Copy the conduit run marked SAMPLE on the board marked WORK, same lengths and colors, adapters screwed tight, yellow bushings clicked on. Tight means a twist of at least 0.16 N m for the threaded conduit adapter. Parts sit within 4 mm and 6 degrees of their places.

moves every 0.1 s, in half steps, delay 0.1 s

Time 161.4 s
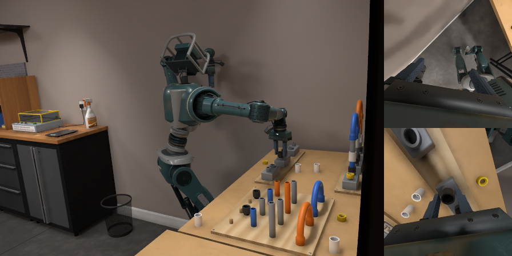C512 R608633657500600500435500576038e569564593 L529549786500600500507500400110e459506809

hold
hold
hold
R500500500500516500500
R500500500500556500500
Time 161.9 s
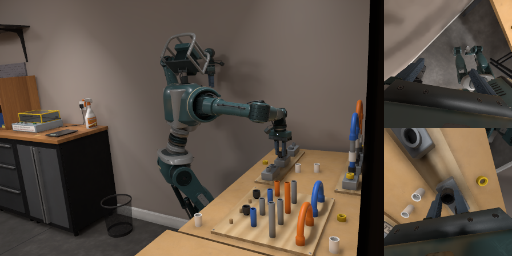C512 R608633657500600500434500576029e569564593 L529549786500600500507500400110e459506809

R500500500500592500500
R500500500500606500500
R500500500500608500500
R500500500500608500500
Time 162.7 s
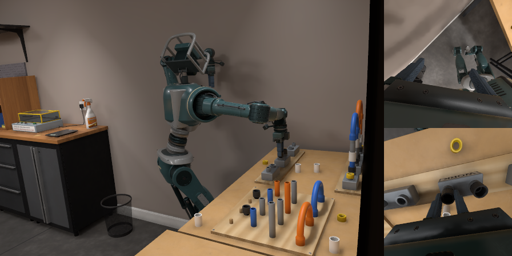C512 R608633657500600500559500581029e569565593 L529549785500600500507500400110e459506809

R500500500499608497500
R500500500499608497500
R500500500498608499500e503498503
R500500500498608499500
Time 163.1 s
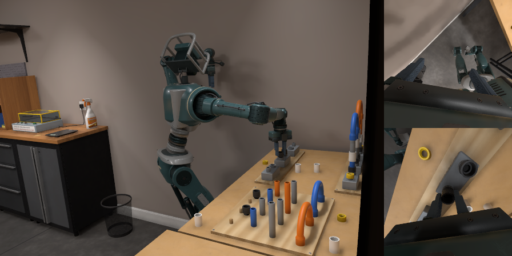C512 R608633657500600500599500515029e569566593 L529549785500600500507500400110e459506809

R500500500499610497500
R500500500499610497500
R500500500498608499500
R500500500498608499500
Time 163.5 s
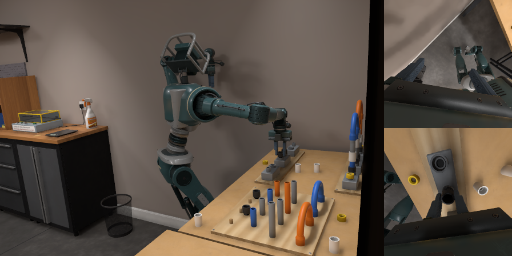C512 R608633657499600501580501440029e569566593 L529549785500600500507500400110e459506809

R500500500498608499500e503498503
R500500500498608499500
R500500500498610499500
R500500500498610499500
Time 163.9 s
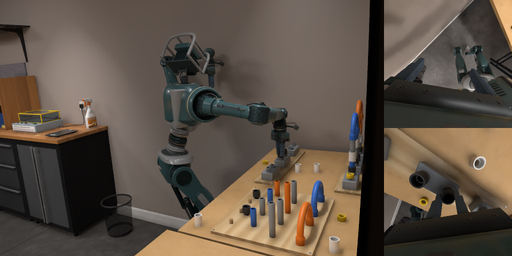C512 R608634657499600501515501401029e569566593 L529549785500600500507500400110e459506809

R500500500498608499500
R500500500498608499500
R500500500498608499500e503498503
R500500500498608499500
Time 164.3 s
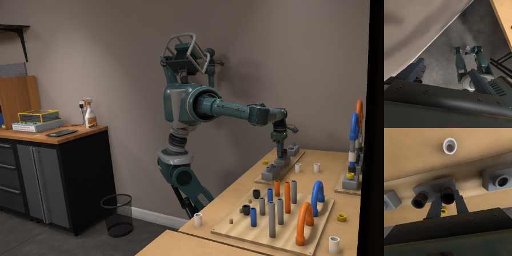C512 R608634657500600501440501420029e568567593 L529549785500600500507500400110e459506809

R500500500498610499500
R500500500497610501500
R500500500497592501500
R500500500498552499500
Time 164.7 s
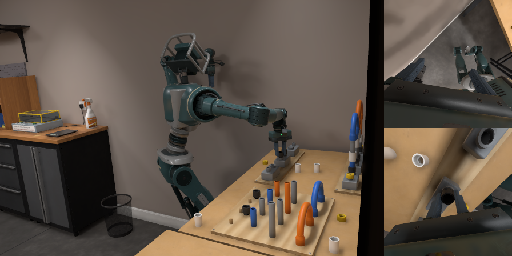C512 R608634657500600501401500486029e569567593 L529549785500600500507500400110e459506809

hold
hold
R500500500500500500510
hold
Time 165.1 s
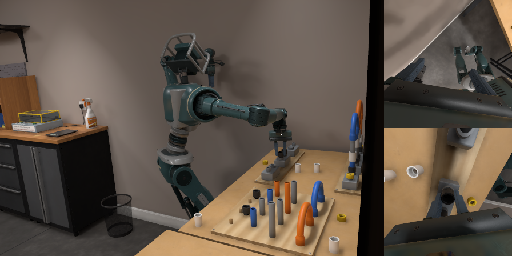C512 R608634657500600500400500509029e569568593 L529549785500600500507500400110e459506809

hold
hold
R500500500498496499500
R500500500499464502500
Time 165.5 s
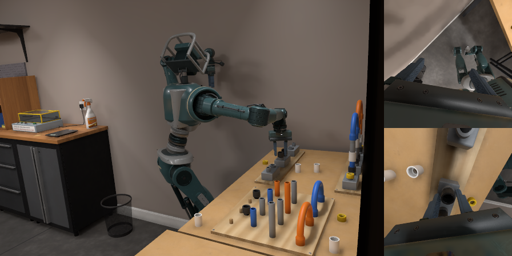C512 R608634657500600501400500509039e569568593 L529549786500600500507500400110e459506809

R500500500499424502500e502494501
R500500500500398500500
R500500500500392500500
R500502500500392500500
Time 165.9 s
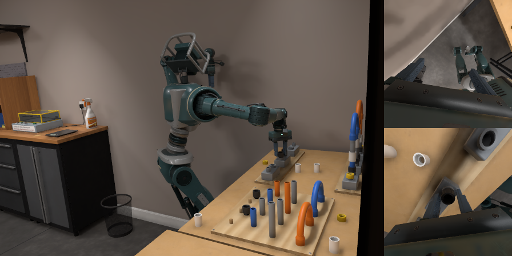C512 R608634657500600500407500464039e569567593 L529549785500600500507500400110e459506809

R500500500499392502500
R500500500499392502500e502494501
R500500500502392501500
R500500500502392501500
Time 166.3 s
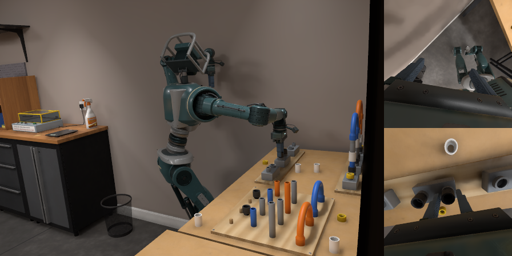C512 R608634657500600500460499408039e569567593 L529549785500600500507500400110e459506809

R500500500500390500500
R500500500500390500500
R500500500499392502500e502494501
R500500500499392502500
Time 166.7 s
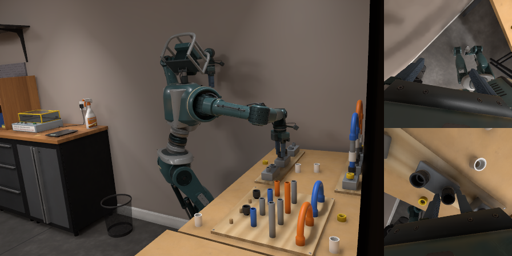C512 R608634657500600500537500407039e569567593 L529549786500600500507500400110e459506809

R500500500500392500500
R500500500502392501500
R500500500502392501500
R500500500500392500500
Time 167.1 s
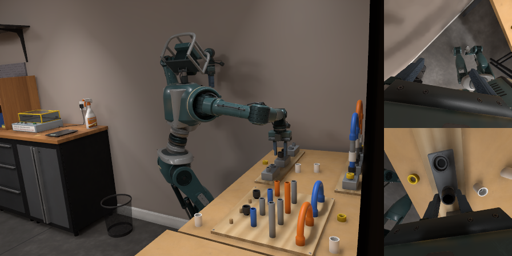C512 R608634657500600500592500460039e569566593 L529549786500600500507500400110e459506809

R500500500500392500500e502492501
R500500500499392502500
R500500500500392500500
R500500500500390500500
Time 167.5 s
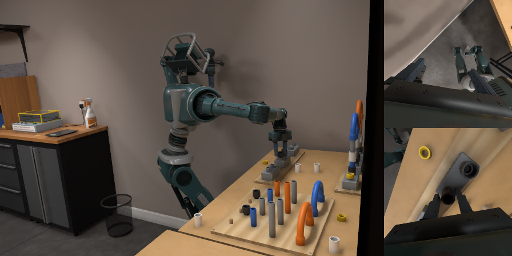C512 R608634657500600500593500537039e569565593 L529549786500600500507500400110e459506809

R501500498500390500500
R500500500499392502500
R500502500499392502500
R500500500499392502500e502494501
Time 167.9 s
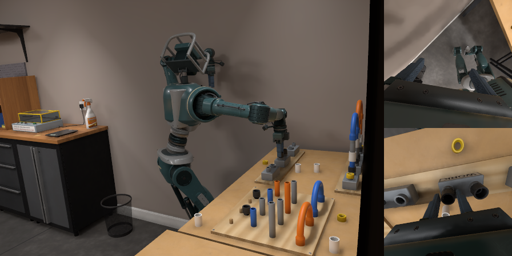C512 R608634657500600500539500592039e569565593 L529549785500600500507500400110e459506809

R500500500500392500500
R500500500502392501500
R500500500499394502500
R500500500500426500500
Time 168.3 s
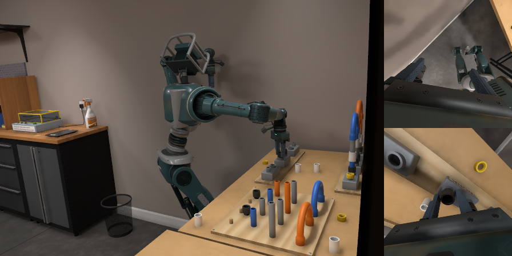C512 R607634657500600500462500593039e569565593 L529549786500600500507500400110e459506809

R500500500500468500500
hold
hold
R500500500500502500461
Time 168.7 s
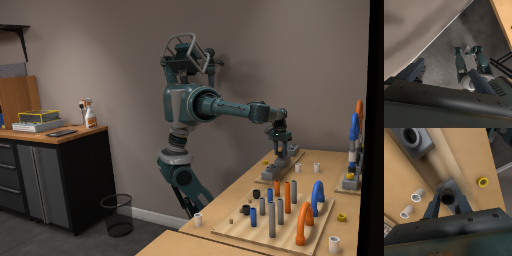C512 R608634657500600500434500575039e569565593 L529549785500600500507500400110e459506809

hold
R500500500500500500500
hold
R500500500500502500500
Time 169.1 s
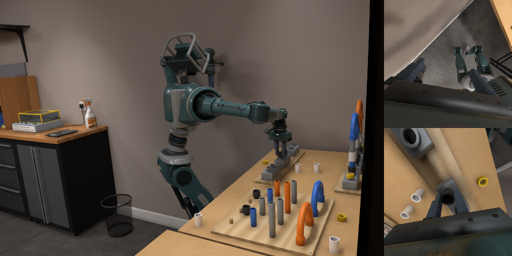C512 R608634657500600500435500576029e569565593 L529549786500600500507500400110e459506809

R500500500500536500500
R500500500500578500500e503496503
R500500500500602500500
R500500500500606500500
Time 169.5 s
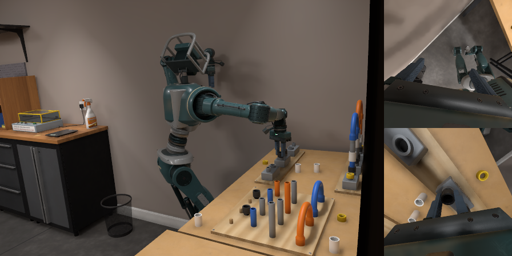C512 R608634657500600500457500590028e569564593 L529549785500600500507500400110e459506809

R500500500498608499500
R500500500498610499500
R500500500498610499500
R500500500498608499500e503498503
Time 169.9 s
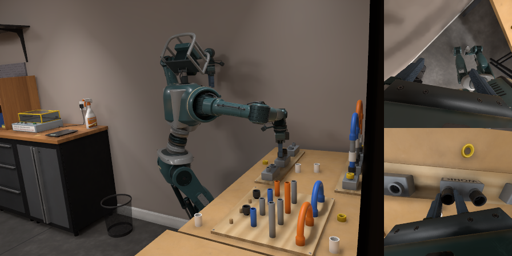C512 R608634657499600501533500594028e569565593 L529549785500600500507500400110e459506809

R500500500498608499500
R500500500498608499500
R500500500498608499500
R500500500498608499500
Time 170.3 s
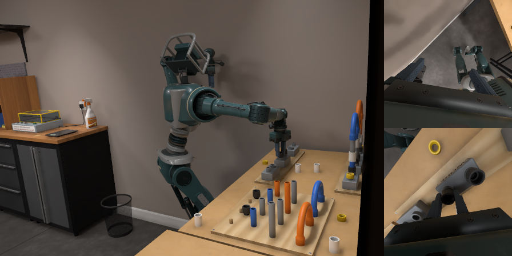C512 R608634657499600501590500543028e569565593 L529549785500600500507500400110e459506809

R500500500498608499500
R500500500498610499500e503498503
R500500500498610499500
R500500500498608499500
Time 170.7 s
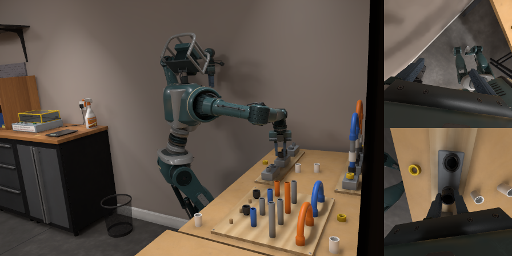C512 R608634657500600501594501467028e569566593 L529549785500600500507500400110e459506809

R500500500498608499500
R500500500498608499500
R500500500497608501500
R500500500497608501500e505494504
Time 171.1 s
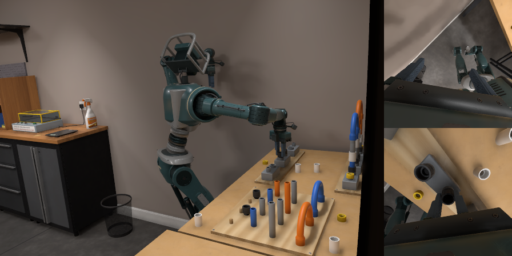C512 R608634657500600501543501410028e569567593 L529549785500600500507500400110e459506809

R500500500498610499500
R500500500498610499500
R500500500497608501500
R500500500497608501500
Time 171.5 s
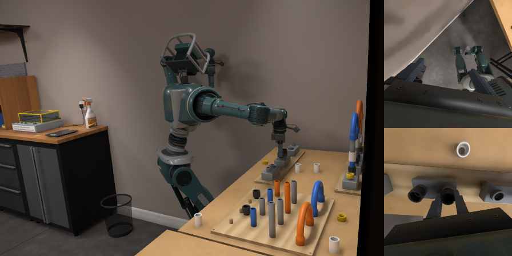C512 R608634657500600501466501406028e569566593 L529549785500600500507500400110e459506809

R500500500498608499500
R500500500498610499500
R500500500500610500500
R500500500500606500500e503496503
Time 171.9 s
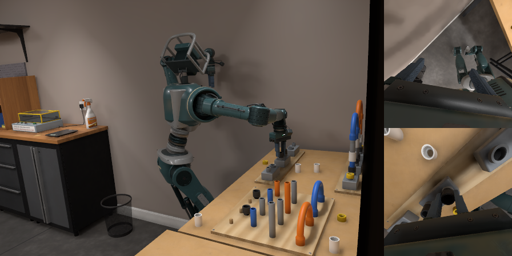C512 R608634657500600501409500458028e569567593 L529549785500600500507500400110e459506809

R500500500500572500500
R500500500500532500500
hold
hold
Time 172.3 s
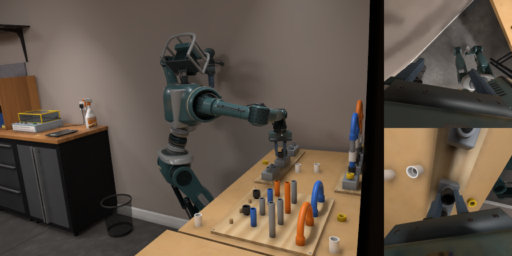C512 R608634657500600500400500509028e569567593 L529549785500600500507500400110e459506809

R500500500500500500510
hold
hold
hold
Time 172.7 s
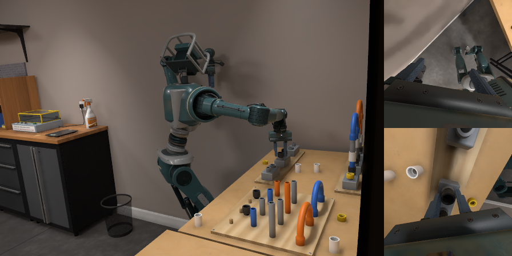C512 R608634657500600501400500509039e569567593 L529549786500600500507500400110e459506809

R500500500500496500500
R500500500499464502500
R500500500499422502500
R500500500500398500500
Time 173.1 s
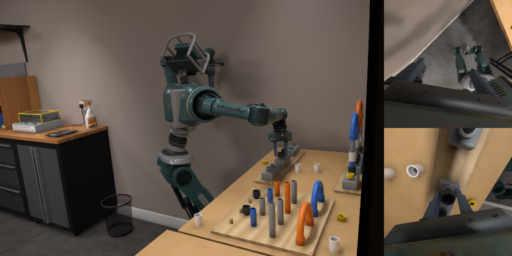C512 R608634657500600500400500499038e569567593 L529549786500600500507500400110e459506809

R500502500500392500500
R500502500500392500500
R500500500500392500500
R499500502500392500500
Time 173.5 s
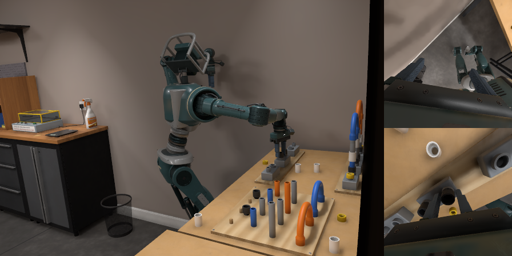C512 R608634657500600500428500431038e569567593 L529549785500600500507500400110e459506809

R500500500499392502500e502494501
R500500500499392502500
R500500500502392501500
R500500500502390501500
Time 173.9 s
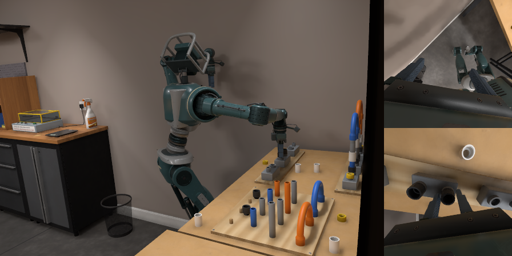C512 R608634657500600500498500400038e569567593 L529549786500600500507500400110e459506809

R500500500500390500500
R500500500500392500500e502492501
R500500500500392500500
R500500500500392500500
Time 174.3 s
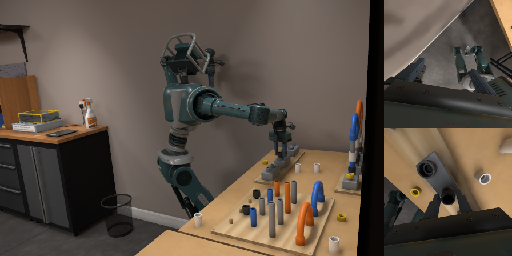C512 R608635657500600500570500428038e569566593 L529549786500600500507500400110e459506809

R500500500499392502500
R500500500499392502500
R500500500500392500500
R500500500502392501500
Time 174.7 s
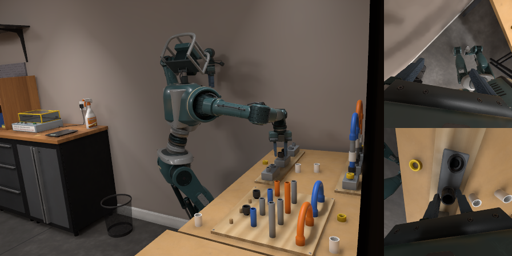C512 R608634657500600500600500499038e569566593 L529549785500600500507500400110e459506809

R500500500501392503500e502492501
R500500500499392502500
R500500500500390500500
R500500500500390500500
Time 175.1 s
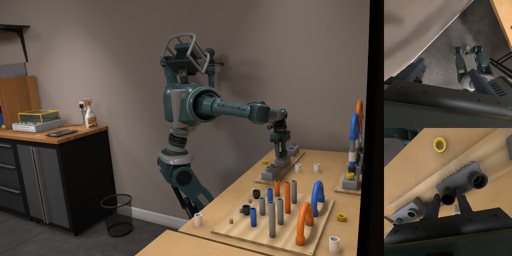C512 R608634657500600500572500570038e570565593 L529549785500600500507500400110e459506809

R500500500500392500500
R500500500500392500500
R500502500499392502500
R500500500499392502500e502492501
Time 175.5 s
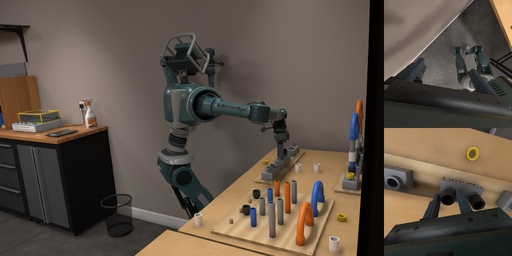C512 R608635657500600500501500600038e569565593 L529549786500600500507500400110e459506809

R500500500500394500500
R500500500500426500500
hold
R502500501500494500500
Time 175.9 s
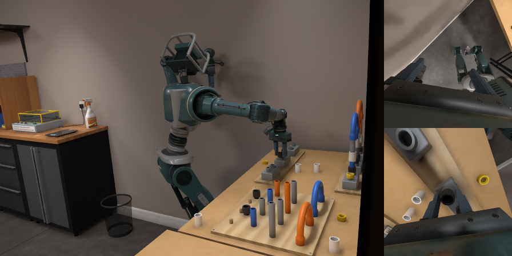C512 R607635657500600500436500577038e570564593 L529549786500600500507500400110e459506809

hold
hold
R500500500500500500461
hold
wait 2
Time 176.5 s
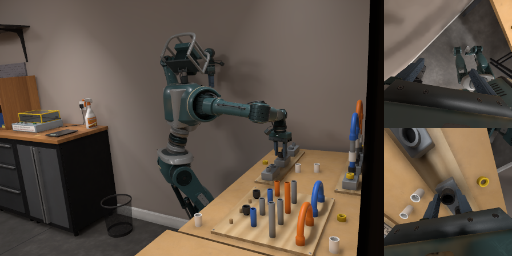C512 R608635657500600500434500575038e570564594 L529549786500600500507500400110e459506809

hold
hold
R498500499500504500500
R498500499500538500500
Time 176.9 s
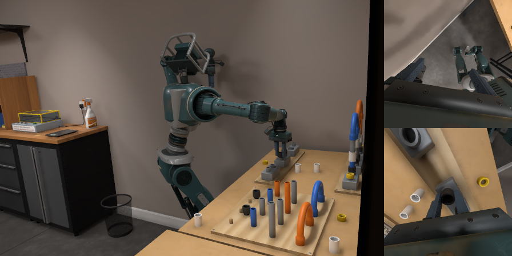C512 R608635657500600500434500575030e570564594 L529549786500600500507500400110e459506809

R500500500500582500500
R500500500500608500500
R500500500500612500500
R500500500500612500500e502494501
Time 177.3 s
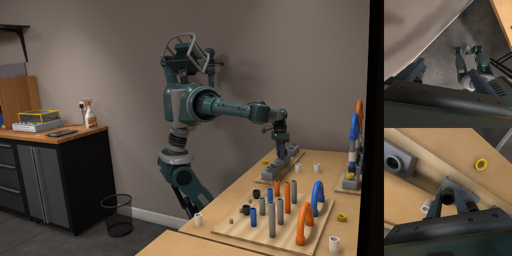C512 R608635657500600500487500599030e570565594 L529549785500600500507500400110e459506809

R500500500501614498500
R500500500501614498500
R500500500500614500500
R500500500500614500500
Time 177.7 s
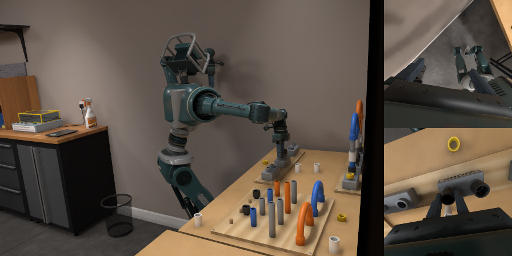C512 R608635657500600500564500577030e569565593 L529549785500600500507500400110e459506809

R499500502499614497500
R499500502499614497500
R499500502501614498500
R500500500501614498500e500498500
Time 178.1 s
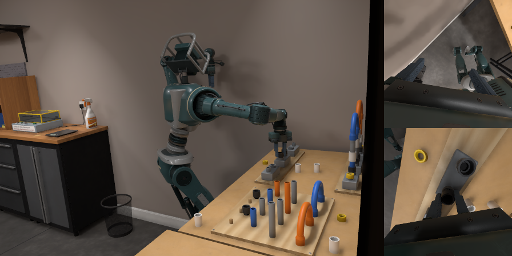C512 R608635657500600500600500505030e569566593 L529549785500600500507500400110e459506809

R500500500501614498500
R500500500499614497500
R500500500499614497500
R500500500499614497500
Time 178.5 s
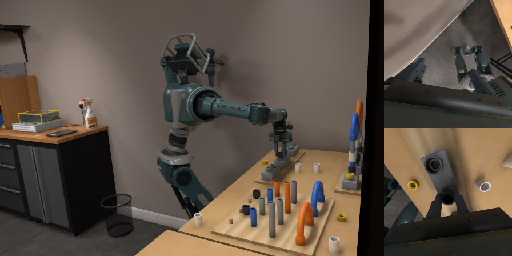C512 R608635657499600500571501430030e569566593 L529549785500600500507500400110e459506809

R502500501499614497500e500500500
R500500500498614499500
R500500500498616499500
R500500500498616499500
